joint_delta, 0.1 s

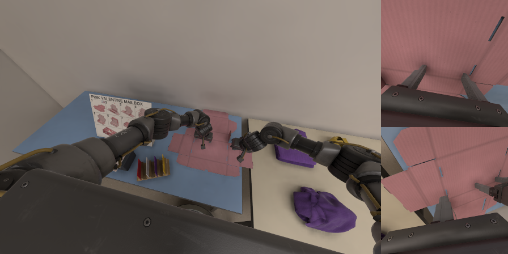R joints 62 31 -89 93 -54 -32 140, 541 -154 91, 30 20 -93, 0 98 21, 0. L joints 62 -2 -97 45 -52 -25 126, 606 40 17, 28 -2 -96, 7 100 0, 85. Torso joints 826. Base. Camera 118 17 775, 60 14 -79, 23 -97 0

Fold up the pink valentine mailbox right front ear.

R490546486554476515522500 L490487492462519516479501 B500500500
